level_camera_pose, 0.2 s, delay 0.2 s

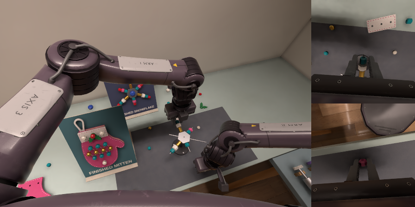R 203 694 151, 0 100 0, -98 0 -22, 17. L 93 590 325, 0 100 0, 95 0 30, 25. Base. Head 2 54. Camera 1508, 0 82 58, 100 0 0
R551674288500600500402500478017 L523647331500600500595500530025 B500500500 E500500

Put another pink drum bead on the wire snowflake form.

R551672288500600500402500478000 L523646331
